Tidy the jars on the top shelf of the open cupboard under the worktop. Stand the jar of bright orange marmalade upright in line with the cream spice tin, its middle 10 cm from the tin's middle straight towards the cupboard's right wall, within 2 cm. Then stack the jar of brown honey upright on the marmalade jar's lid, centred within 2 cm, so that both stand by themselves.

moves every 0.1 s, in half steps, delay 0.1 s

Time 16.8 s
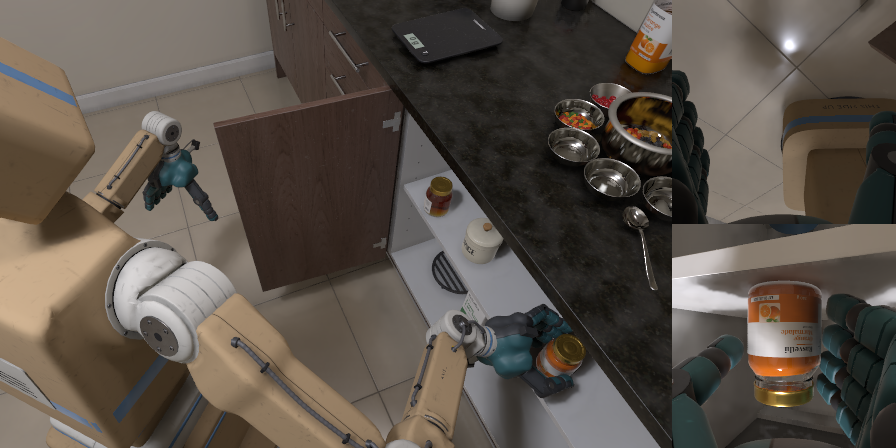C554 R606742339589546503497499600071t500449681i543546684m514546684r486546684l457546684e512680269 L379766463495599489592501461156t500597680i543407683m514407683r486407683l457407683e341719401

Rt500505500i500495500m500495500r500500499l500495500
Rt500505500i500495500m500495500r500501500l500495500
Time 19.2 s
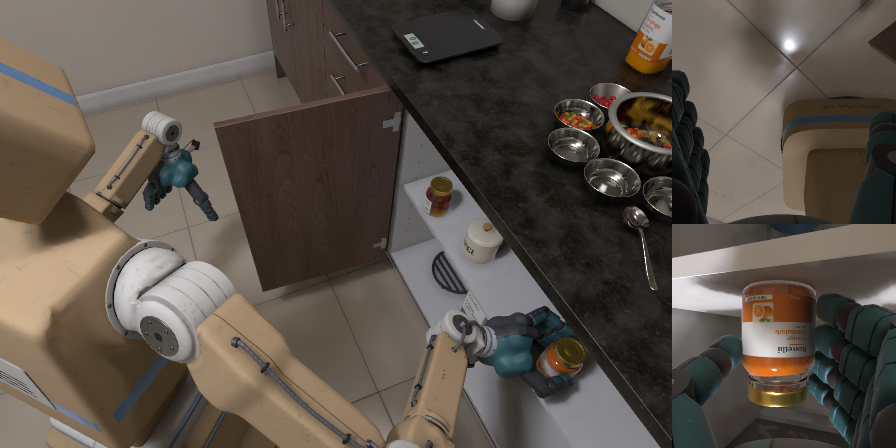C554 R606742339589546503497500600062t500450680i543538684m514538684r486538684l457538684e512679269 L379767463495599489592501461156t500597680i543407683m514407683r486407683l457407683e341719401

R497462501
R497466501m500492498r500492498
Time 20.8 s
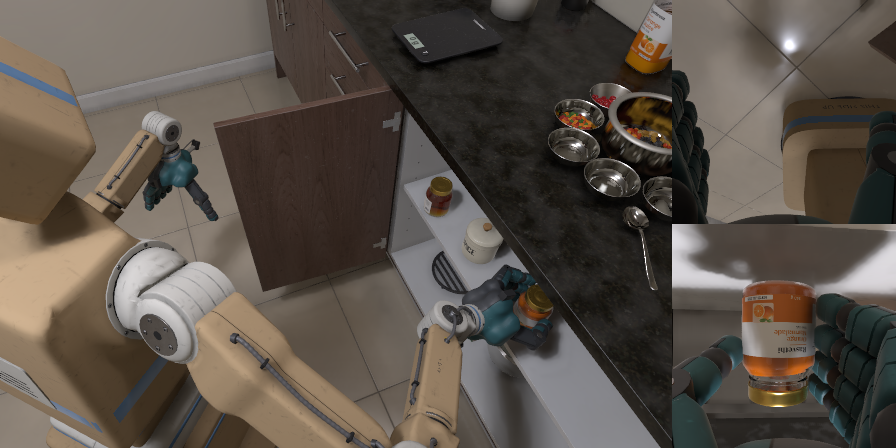C554 R594736368578545544451500587062t500450680i543538684m514538684r486538684l457538684e514674267 L379766463495599489592501461156t500597680i543407683m514407683r486407683l457407683e341719401

R483496558501464498500
R487498555500466500500
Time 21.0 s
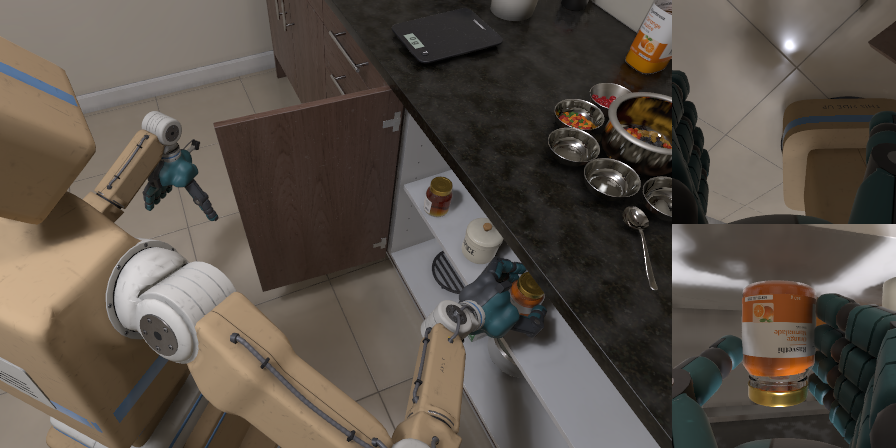C554 R593736375571545554439501579062t500450680i543538684m514538684r486538684l457538684e515675268 L379766463495599489592501461156t500597680i543407683m514407683r486407683l457407683e341719401

R490500550500466500500
R492498547502466501500
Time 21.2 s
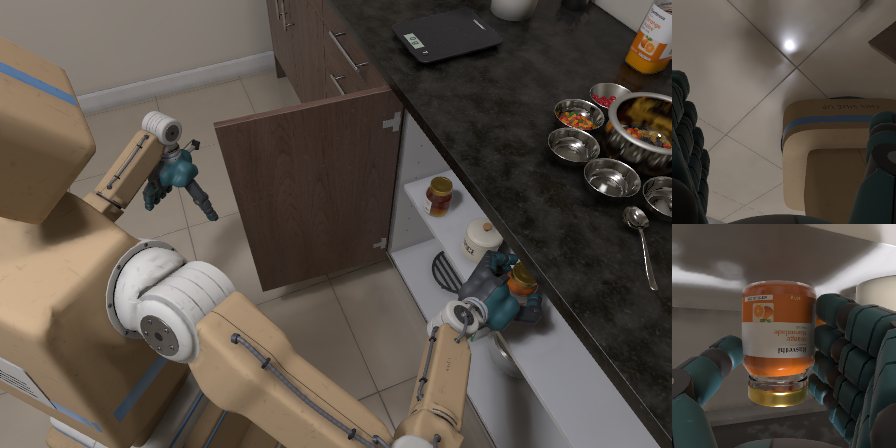C554 R592737381564545563430501571062t500450680i543538684m514538684r486538684l457538684e515676270 L379766463495599489592501461156t500597680i543407683m514407683r486407683l457407683e341719401

R495498539502472501500
R494496532500476500500
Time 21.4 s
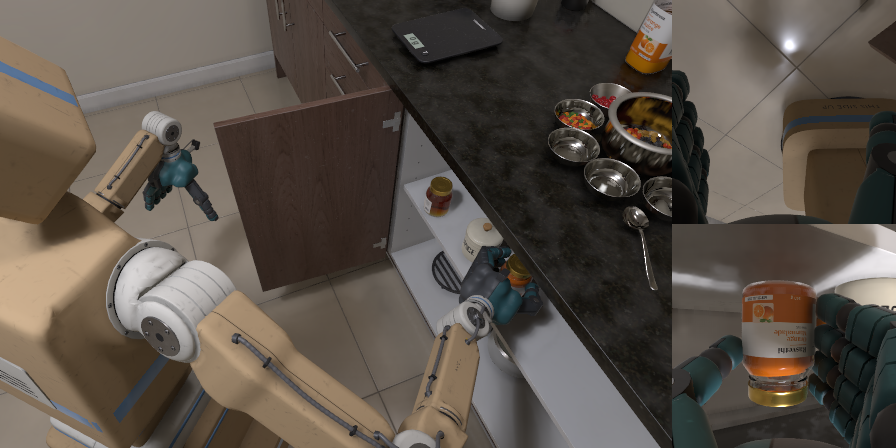C554 R591737386556545570422500563062t500450680i543538684m514538684r486538684l457538684e516677272 L379766463495599489592501461156t500597680i543407683m514407683r486407683l457407683e341719401

R495504523500482500500
R496512514500490500500
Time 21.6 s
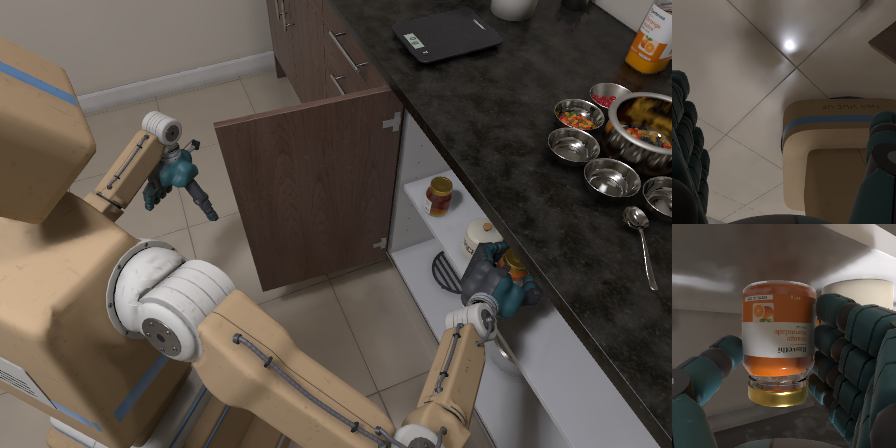C554 R591739389551545573418500557062t500450680i543538684m514538684r486538684l457538684e516679274 L379766463495599489592501461156t500597680i543407683m514407683r486407683l457407683e341719401

R494516506501494498500
R493514500501498498500
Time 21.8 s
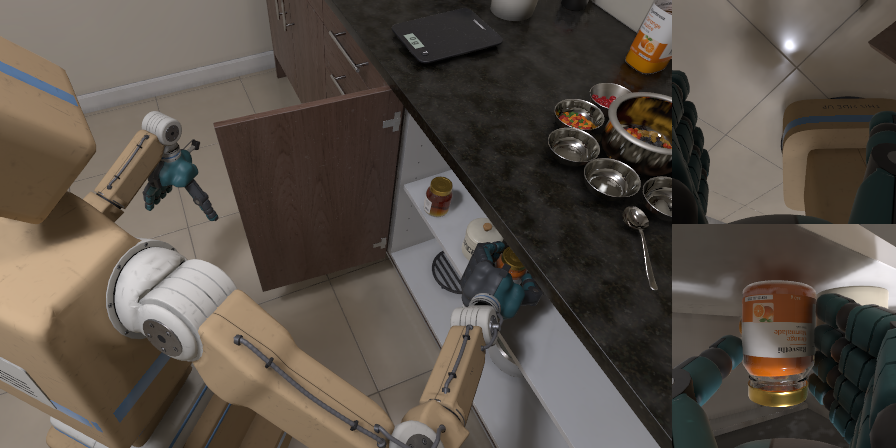C554 R591741390549545575416500555062t500450680i543538684m514538684r486538684l457538684e515682276 L379766463495599489592501461156t500597680i543407683m514407683r486407683l457407683e341719401

R494506499
R497500498t500513499i500494499m500494499r500494499l500494499
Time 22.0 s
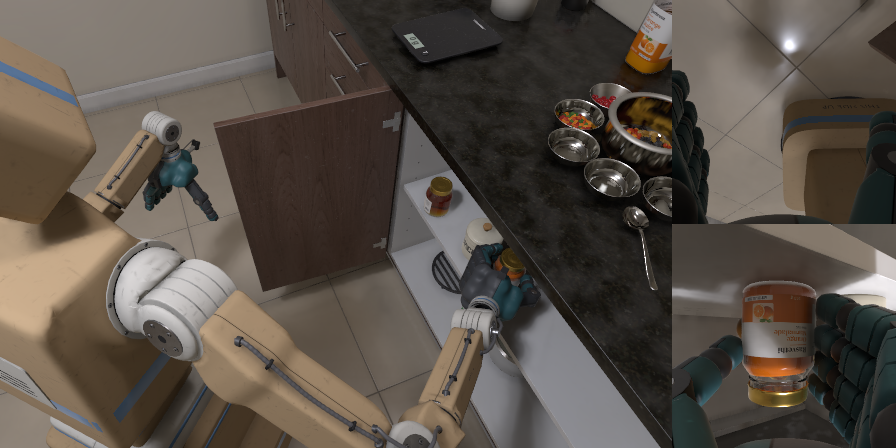C554 R591742390549544575416500555062t500450680i543538684m514538684r486538684l457538684e515683276 L379766462495599489592501461156t500597680i543407683m514407683r486407683l457407683e341719401

Rt500504500i500498500m500498500r500498500l500498500
Rt500499500i500501500m500501500r500501500l500501500
